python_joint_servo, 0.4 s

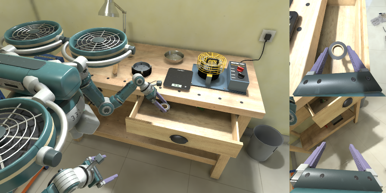R joints 15 50 -23 134 -105 73 4, 274 -73 188, 18 67 -72, 78 -54 -32, 80. L joints 20 2 38 110 9 -91 152, 408 380 145, 64 11 -76, 17 -99 0, 61. Torso joints 529. Camera 526 -406 905, -22 72 -66, 96 29 0
right.servo_j([0.266, 0.866, -0.409, 2.342, -1.825, 1.271, 0.074])
right.gripper.move(0.080)
left.servo_j([0.348, 0.036, 0.662, 1.913, 0.149, -1.591, 2.658])
left.gripper.move(0.061)
torso.move(0.529)

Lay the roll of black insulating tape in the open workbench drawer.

left.servo_j([0.343, 0.027, 0.661, 1.875, 0.152, -1.555, 2.647])
left.gripper.move(0.051)
